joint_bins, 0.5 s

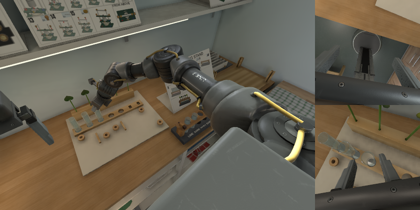R joints 82 22 -107 65 -34 -7 -78, 745 -158 1032, 51 29 -81, 50 -86 0, 47. L joints 145 12 -113 121 -51 41 -157, 380 76 1348, 0 0 -100, 0 -100 0, 110. Torso joints 917. Base. Head -40 46. Camera 112 -52 1614, 53 -45 -72, -64 -77 0

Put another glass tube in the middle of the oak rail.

122 122 127 115 133 132 124 109 128 128 128 128 128 128 128 255 128 128 128 128 128 128
